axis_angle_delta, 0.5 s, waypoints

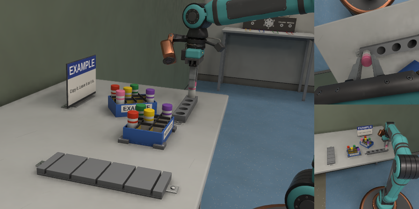R 447 -202 72, 0 0 -100, 18 98 0, 26. Camera 492 958 342, 6 -95 -29, -100 -8 6

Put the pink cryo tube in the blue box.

position: 0.0 0.1 4.0; rotation: -0.16 -0.99 0.00 0.4; gripper: 2.1
